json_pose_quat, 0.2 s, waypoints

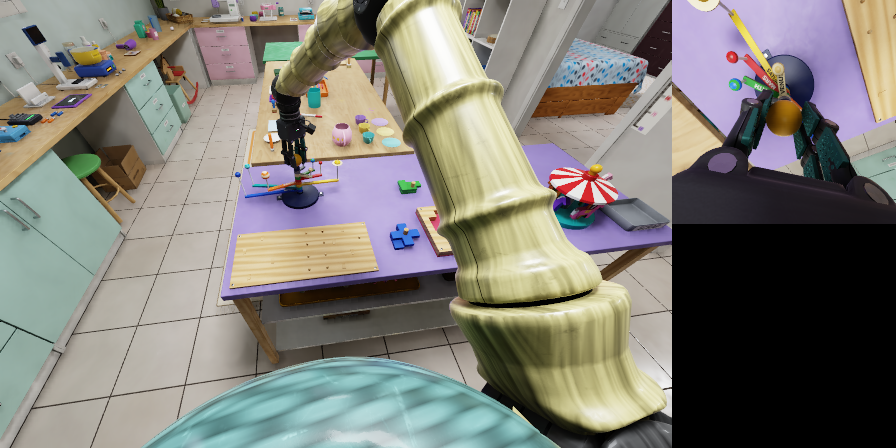R 931 -106 169, 1 0 -100, -57 82 0, 39. Base. Camera 128 -22 678, 66 -19 -73, -28 -96 0
{"arm": {"position": [0.931, -0.106, 0.169], "rotation": [0.004, -0.299, 0.954, 0.000], "gripper": 0.039}, "base": [0.000, 0.000, 0.000]}

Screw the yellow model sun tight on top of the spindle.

{"arm": {"position": [0.930, -0.107, 0.169], "rotation": [0.002, -0.318, 0.948, -0.001], "gripper": 0.034}}
